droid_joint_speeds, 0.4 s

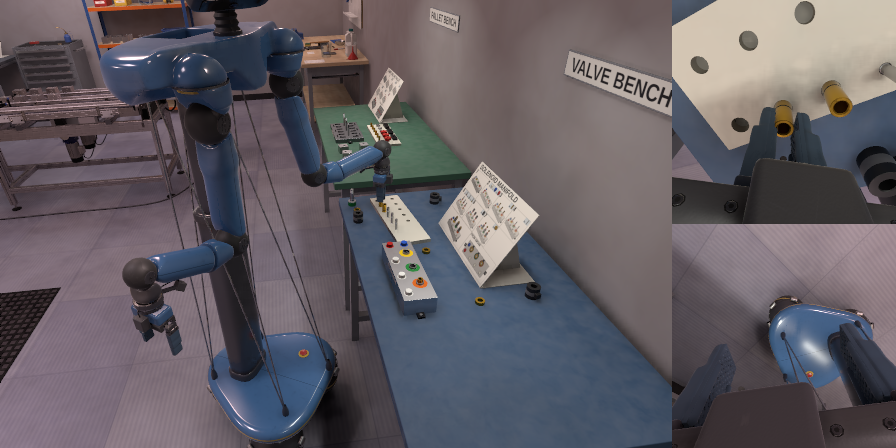R joints 97 -7 120 0 -113 0, 43 -513 114, 0 0 -100, -99 12 0, 94. L joints 53 7 94 0 -101 -53, 319 535 56, 0 0 -100, 0 -100 0, 17. Torso joints 806. Base. Camera 798 -1105 959, -33 79 -52, 93 37 -3

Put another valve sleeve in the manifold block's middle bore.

[0.00, 0.00, 0.00, 0.00, 0.00, 0.00, 0.00, 0.00, 0.02, 0.16, 0.00, -0.17, 0.00, 1.00, 0.000, 0.000, 0.000, 0.000]
